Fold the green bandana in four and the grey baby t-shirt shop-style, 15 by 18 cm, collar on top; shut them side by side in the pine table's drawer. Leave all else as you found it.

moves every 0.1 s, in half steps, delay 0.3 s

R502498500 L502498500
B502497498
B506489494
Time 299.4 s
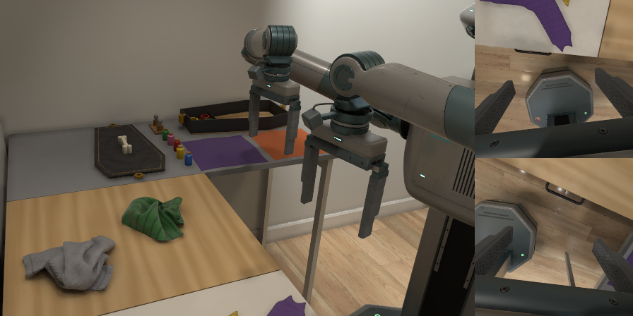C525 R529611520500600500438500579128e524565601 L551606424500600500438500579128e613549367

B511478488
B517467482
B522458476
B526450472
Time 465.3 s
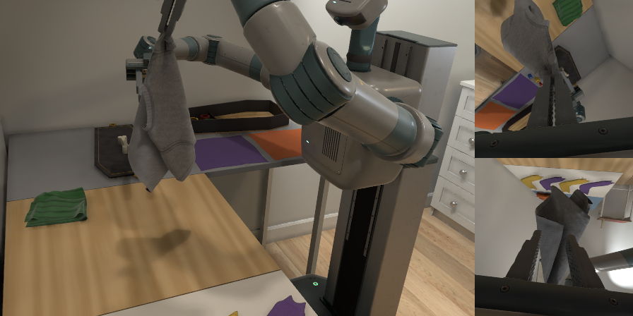C525 R449589532520527406598500520040e483581666 L467536482469585543408462509004e531538410

R503506492 L506500500477524511500
R503506492 L506500500477524511500e513468513
R504504493500498500500e492496493 L506500502477524511500e514468513
R504504493500498500500 L506502502478524509500
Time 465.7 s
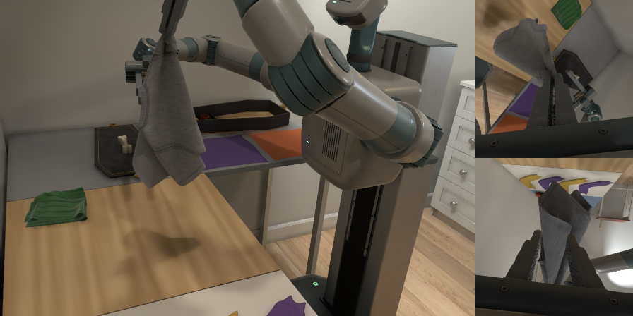C525 R449590531521527406598500522040e482581665 L467536482470587538412459524004e532534412

R504504493500496500500 L506500500478524509500
R503506492 L506502500478526509500
R502506494 L506500500478526509500e506478513
R502506494500498500500 L506502500478526509500e514472509
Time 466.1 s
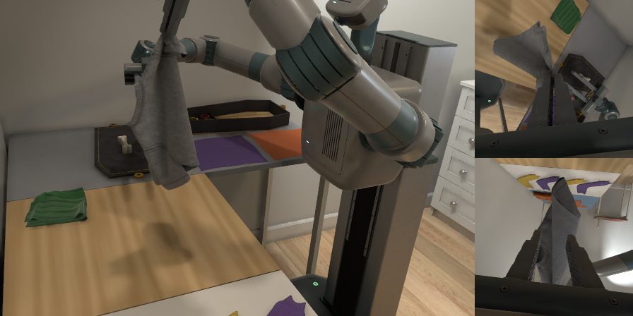C525 R449591531522527406597500523040e481581664 L467537482469590531418458540004e534529414

R502504494 L506500500478524509500
R504504493500498500500 L506500500480524510500
R503504492500498500500 L504500499482520509500
R502504494 L504500501485516508500
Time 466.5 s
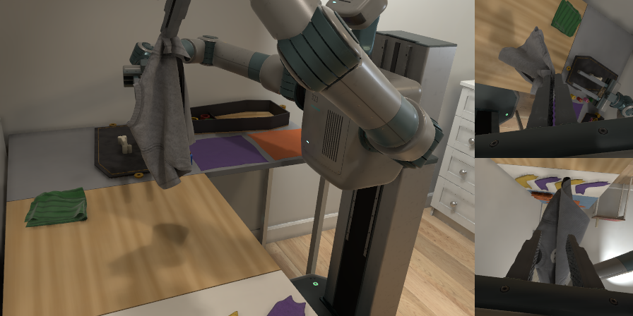C525 R449592530524526407597500525040e480581663 L468537482468592523428461558004e535525416

L504498499490510505500
L504498499
R504498499
hold
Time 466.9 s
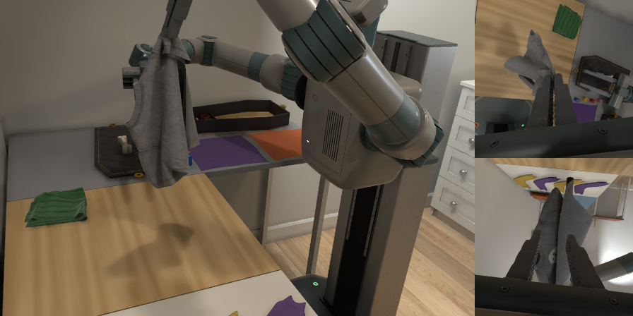C525 R449593529525526407597500525040e479581662 L468538483467592519436463567004e535524417

hold
hold
hold
hold
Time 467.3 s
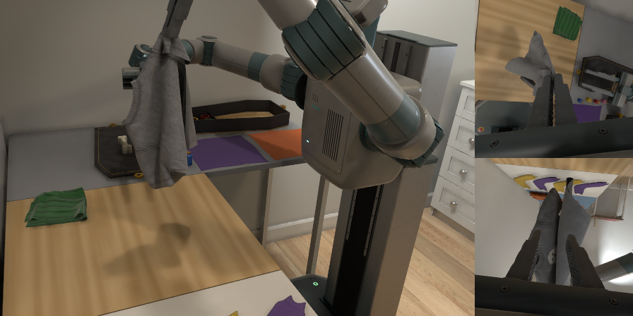C525 R449593529525526407597500525040e479581662 L468537483466592518437464569004e535524417

hold
L506500500
R503498510504498501500 L520508505
R502500520508498503500 L537518510
R502500539515496505500 L559534518503502499500
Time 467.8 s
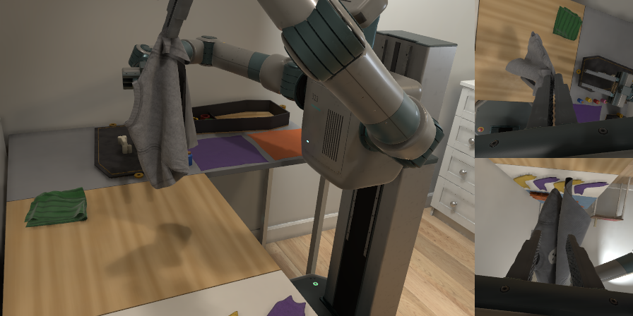C525 R449593529525526407597500525040e479581663 L468538483466592518437464569004e535524417

R502500549521496507500 L578546526503502497500
R504502556527496509500 L588558532e520518465
R504504556529496508500 L592566533502502494500
R506506551533496509500 L588574532502502494500
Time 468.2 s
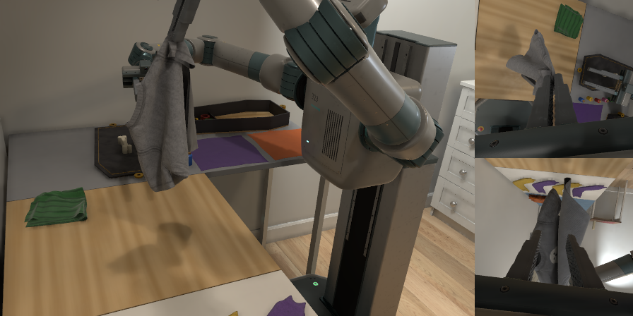C525 R449594534526533409596500527040e481580664 L475542485466592518437463569004e537526413

R509508541535496508500 L585582531503502492500
R514514532538498506500 L576588530501502490500
R517520525540502505500 L569594526500502487500
R516526522543506504500 L556600521497502484500e484530490
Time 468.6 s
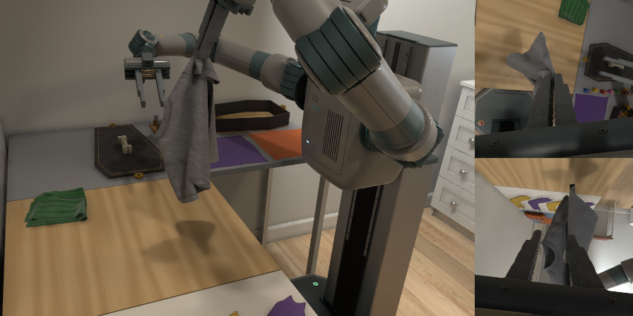C525 R449595542526548416596500529040e483577665 L488553491468593519437464569004e540528408

R514530520545508505500 L537604515497502484500
R514532513543510504500 L508604503496504488500
R515534507540512501500e479468474 L478602490497504490500
R514532503536514500500e481466475 L453596478496504494500
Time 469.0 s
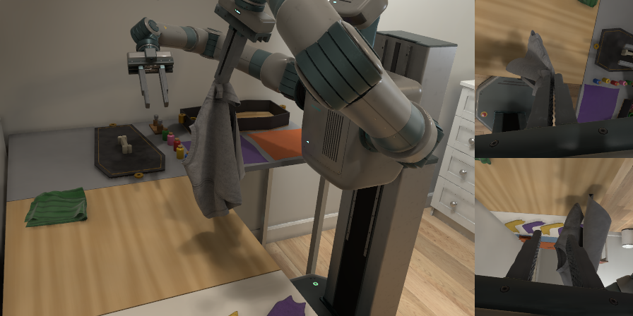C525 R451598546523564427596496527040e481573664 L497567494474595519435468569004e539533406

R513530500534514499500 L438590473496504494500
R513528498532514500500 L430584470495504496500
R514528496530514500500 L426582469495504496500
R511526493528514499500 L424580468
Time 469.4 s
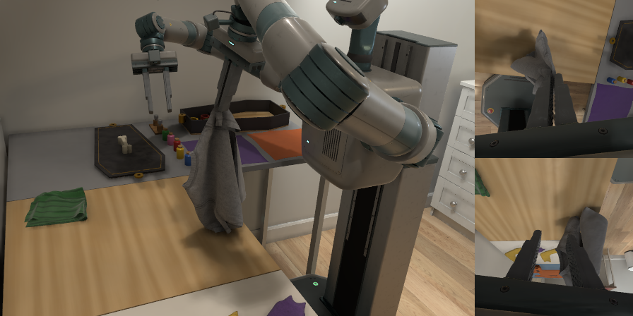C525 R453603547519579441598492520040e479568660 L493583493480596517435474571004e533543404

R508526494526516498500 L425580466497504497500
R507524492524516498500 L425580466497504497500e476554502
R507522492522516499500 L424578464495504496500
R507522492520516498500 L423576466495504496500
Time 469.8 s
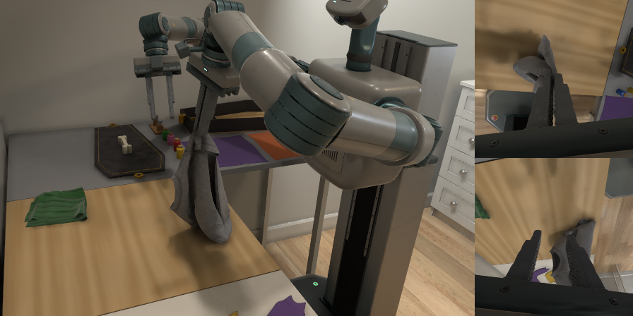C525 R454608547515587453599488510040e475564655 L481596488483597516436477573004e528553404

R505522491520516498500 L421574465495504496500
R505522491520518498500 L419574464494506498500
R506522489520518496500 L420574462494506498500
R508524490522518497500 L420572462496506499500
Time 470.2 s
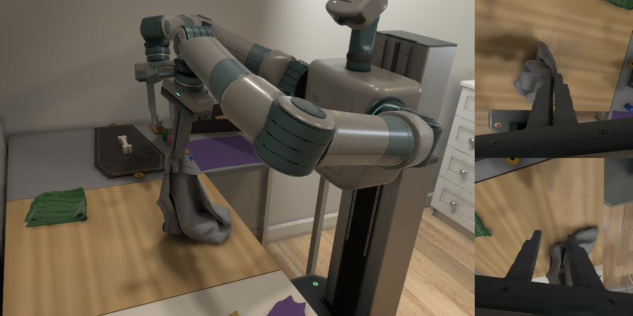C525 R455612546512592463599487500040e472561650 L469609483486598514437480575004e524561405

R508524490522518497500 L420572462497506497500
R508524488520520498500 L420572462495506496500
R509526486517522499500 L418572462495506496500
R509528486516524501500e482476458 L419570464495506496500
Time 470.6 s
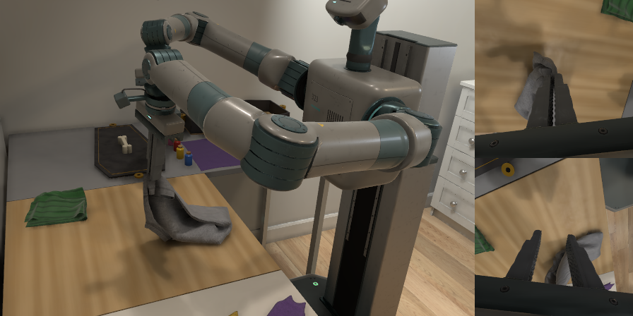C525 R456617544511596474598485487040e468558644 L454622477489599512439484578004e520569408

R510530484516526503500e481478456 L418570462495506496500
R510530482516528501500 L420570462496508494500
R511530480516528503500 L420568462496508494500
R510528482515524501500 L431558466
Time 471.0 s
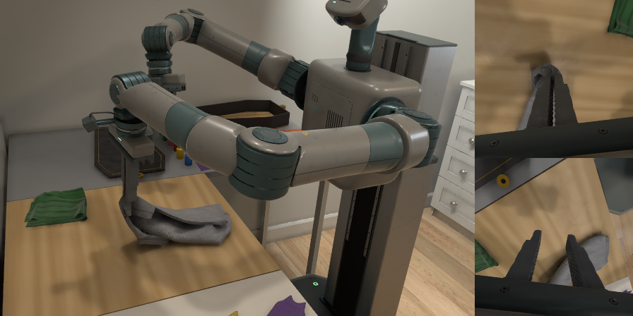C525 R456621542509598481596487475040e465554638 L442633472493599511441487580004e514575414

R509522486510520501500 L446544473496504499500
L468526483
R506504496504506501500
L497502497500502500500
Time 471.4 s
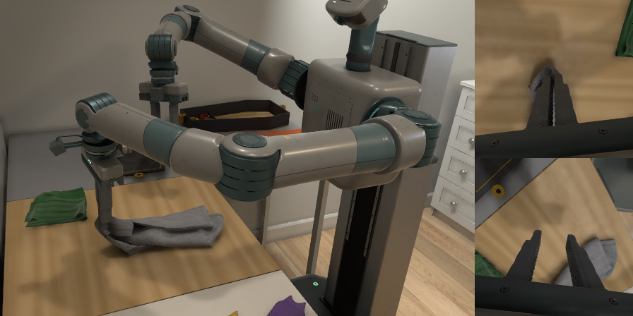C525 R458626539505599488592490461040e462552631 L430643466497600509444491582004e508581423

hold
hold
L502498501500500500500
hold
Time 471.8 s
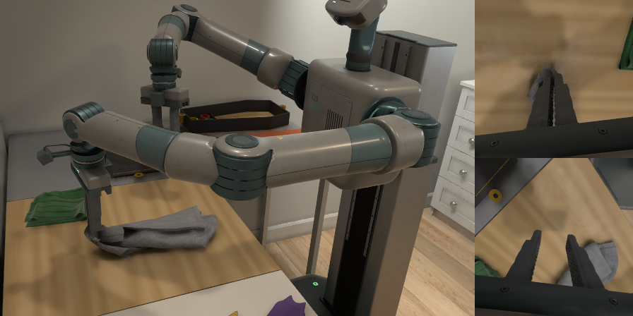C525 R458627539505599490590492457040e462552629 L427646465497600508444491583004e507582425

R507498492500504500503
R515500475500510500500
R524502453502520501500
R534506431504530499500e479472419
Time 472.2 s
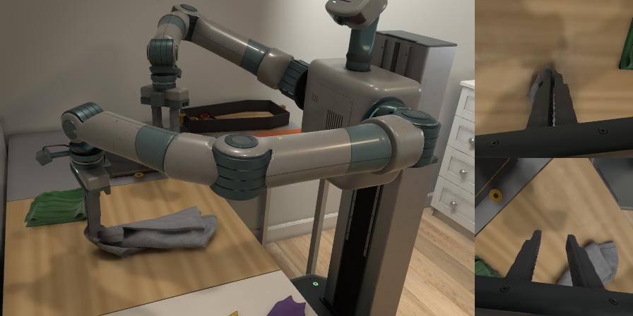C525 R458627539505599490590492457042e462552629 L427646465497600509445491583004e507582425

R541510415506538500500
R545516405506542500500
R547520406504544499500
R547526406504544499500
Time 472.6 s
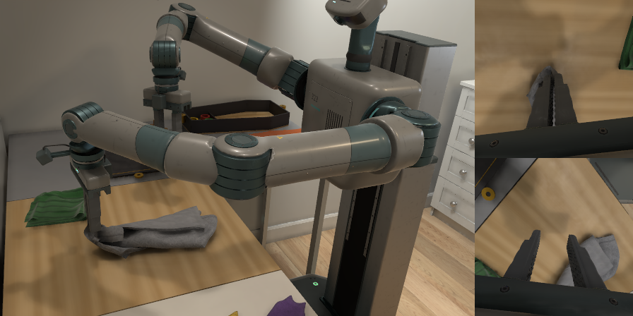C525 R461628532504600491585492447043e459548619 L427646465497600508445491583004e507582425

R545530410504544499500
R543532409504542499500e489488376
R543536409504542499500e495488376
R543538411504542499500e498498375
